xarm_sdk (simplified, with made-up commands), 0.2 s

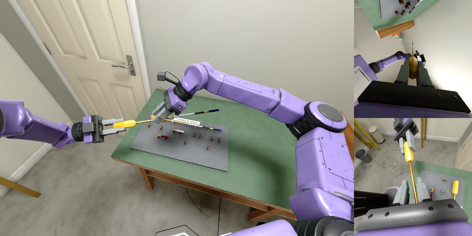R 500 -20 257, 0 70 -71, 100 -3 -2, 24. L 502 113 237, 0 -100 0, 87 0 50, 22. Base. Head -12 47. Camera 128 -17 639, 67 -14 -73, -21 -98 0
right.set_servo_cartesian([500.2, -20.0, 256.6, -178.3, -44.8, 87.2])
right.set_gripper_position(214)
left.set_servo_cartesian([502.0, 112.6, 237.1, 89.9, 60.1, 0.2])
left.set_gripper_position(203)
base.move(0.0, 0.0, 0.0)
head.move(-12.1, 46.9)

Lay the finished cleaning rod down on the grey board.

right.set_servo_cartesian([500.1, -17.9, 249.5, -180.2, -45.0, 89.9])
left.set_servo_cartesian([501.3, 112.1, 237.0, 89.2, 60.1, -0.5])
left.set_gripper_position(4)
base.move(-0.1, 0.0, 0.0)
